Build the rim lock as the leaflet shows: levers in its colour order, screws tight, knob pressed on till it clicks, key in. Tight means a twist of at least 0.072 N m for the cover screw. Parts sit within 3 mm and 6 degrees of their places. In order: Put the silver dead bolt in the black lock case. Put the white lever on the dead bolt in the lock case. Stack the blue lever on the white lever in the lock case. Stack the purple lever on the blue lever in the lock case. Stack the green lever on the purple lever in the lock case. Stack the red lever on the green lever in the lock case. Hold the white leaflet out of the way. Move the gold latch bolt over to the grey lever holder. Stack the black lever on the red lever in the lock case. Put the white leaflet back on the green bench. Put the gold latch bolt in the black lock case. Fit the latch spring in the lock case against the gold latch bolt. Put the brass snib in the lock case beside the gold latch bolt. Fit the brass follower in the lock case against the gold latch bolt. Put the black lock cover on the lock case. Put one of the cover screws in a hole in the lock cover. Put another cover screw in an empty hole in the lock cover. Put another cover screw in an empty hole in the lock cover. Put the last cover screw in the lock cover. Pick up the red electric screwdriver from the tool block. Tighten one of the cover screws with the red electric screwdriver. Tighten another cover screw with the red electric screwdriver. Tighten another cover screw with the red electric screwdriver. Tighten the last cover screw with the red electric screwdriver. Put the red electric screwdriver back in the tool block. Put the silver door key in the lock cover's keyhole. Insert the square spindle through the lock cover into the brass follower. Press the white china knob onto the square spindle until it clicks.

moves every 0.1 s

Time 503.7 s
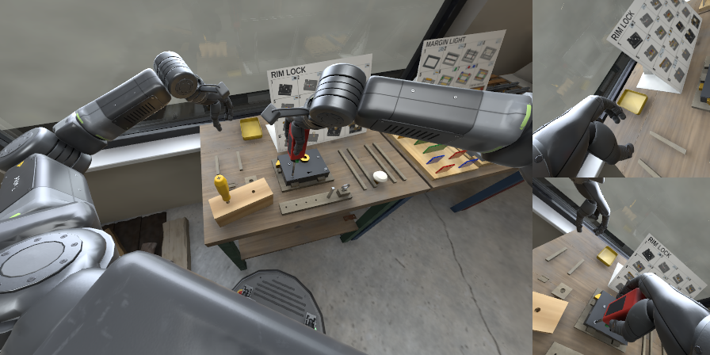C554 R518586344500600501478499597036t515519624i521570625m505570625r487571622l473567609e596537285 L462594380500600500465500406046t515483624i523423625m506423626r490460566l478461559e392562311 E521551

R501501499
hold
hold
R501502499500501500500
hold
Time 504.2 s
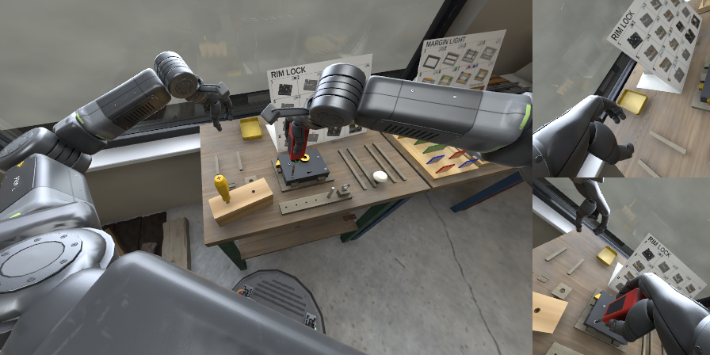C554 R518586344500600501478499598036t516519624i522570625m505570625r487570622l473567609e596537285 L462594380500600500465500406046t515483624i523423625m506423626r490460566l478461559e392562311 E521551

hold
R501501499
hold
hold
hold
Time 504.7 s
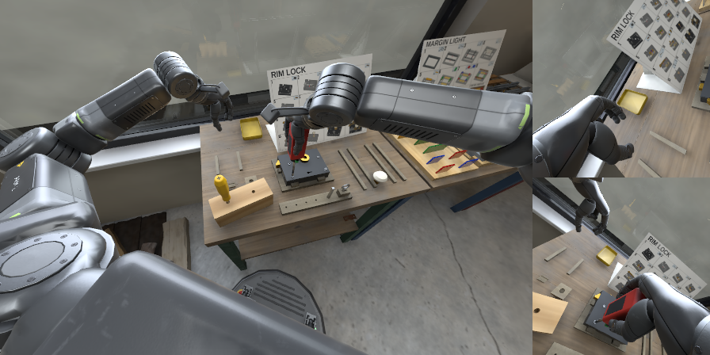C554 R518586344500600501478499598036t516519624i522570625m505570625r487570622l473567609e596537285 L462594380500600500465500406046t515483624i523423625m506423626r490460566l478461559e392562311 E521551

R501502498
hold
R501498499
hold
hold
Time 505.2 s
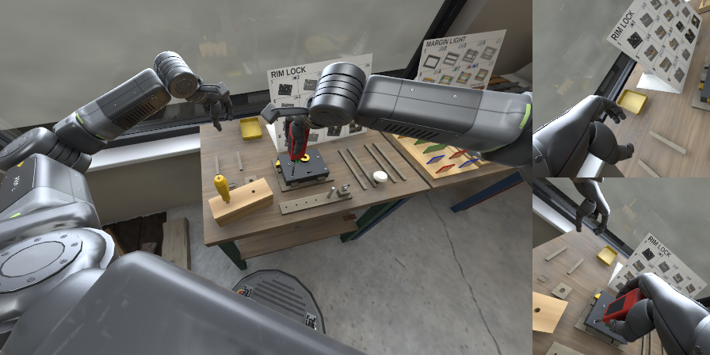C554 R518586344500600501478499598036t515519624i522569625m505570625r487571622l473567609e596537285 L462594380500600500465500406046t515483624i523423625m506423626r490460566l478461559e392562311 E521551

hold
hold
hold
R500498499500498500500
R500498498501494500500
R500498498501493500500
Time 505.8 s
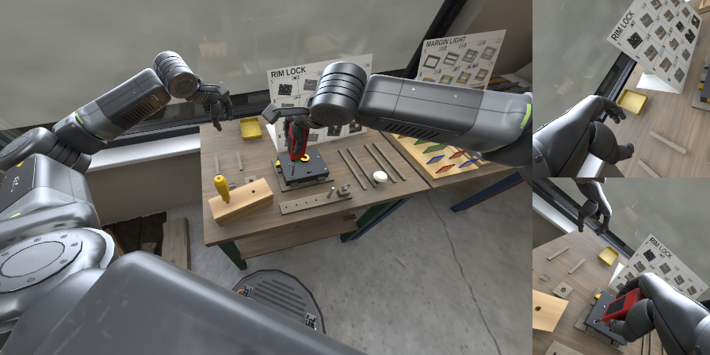C554 R518586344500600501474499597036t516519624i522569625m505570625r487571622l473567609e596537285 L462594380500600500465500406046t515483624i523423625m506423626r490460566l478461559e392562311 E521551

R501498498500494500500
R500498498500495500500
R500497498
R500496498
R500495499
